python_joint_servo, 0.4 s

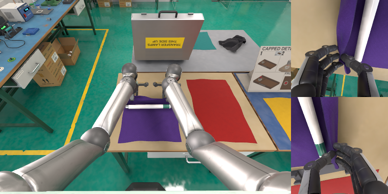R joints 34 -6 -16 67 37 -94 -18, 664 -139 852, 13 0 -99, 99 -4 13, 0, tips 0 -20 143, 23 -6 144, 0 -3 145, -23 -6 143. L joints 36 -9 -17 63 17 -93 1, 668 78 852, 12 0 -99, -99 3 -12, 1, tips 0 12 141, 23 -15 145, 0 -6 145, -23 7 143. Torso joints 803. Base. Head 0 52. Camera 131 0 1523, 62 0 -79, 0 -100 0
right.servo_j([0.590, -0.097, -0.277, 1.165, 0.640, -1.636, -0.311])
right.gripper.move(0.000)
right.move_thumb(0.000, -0.020, 0.143)
right.move_index(0.023, -0.006, 0.144)
right.move_middle(0.000, -0.003, 0.145)
right.move_ring(-0.023, -0.006, 0.143)
left.servo_j([0.620, -0.151, -0.305, 1.100, 0.292, -1.619, 0.022])
left.gripper.move(0.001)
left.move_thumb(0.000, 0.012, 0.141)
left.move_index(0.023, -0.015, 0.145)
left.move_middle(0.000, -0.006, 0.145)
left.move_ring(-0.023, 0.007, 0.143)
torso.move(0.803)
base.move(0.000, 0.000, 0.000)
head.move(-0.002, 0.901)

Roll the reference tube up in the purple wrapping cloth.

right.servo_j([0.572, -0.090, -0.288, 1.200, 0.646, -1.642, -0.314])
right.move_thumb(0.000, -0.015, 0.141)
right.move_index(0.023, -0.006, 0.143)
right.move_middle(0.000, -0.006, 0.143)
right.move_ring(-0.023, -0.007, 0.143)
left.servo_j([0.609, -0.146, -0.314, 1.125, 0.298, -1.628, 0.026])
left.gripper.move(0.000)
left.move_thumb(0.000, 0.011, 0.141)
left.move_index(0.023, -0.015, 0.144)
left.move_middle(0.000, -0.004, 0.144)
